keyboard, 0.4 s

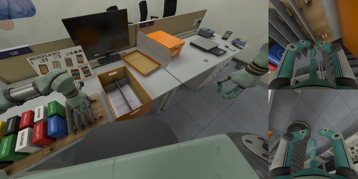R 490 395 282, -1 100 -2, 64 -1 -76, 28, tips 0 -22 147, 19 11 147, -19 11 147. L -292 493 243, 0 100 0, 86 0 51, 18, tips 0 17 147, 14 -8 146, -15 -9 146. Base. Head -10 52. Camera 624, 0 79 61, 100 0 0

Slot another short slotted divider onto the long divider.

L> f24 x1
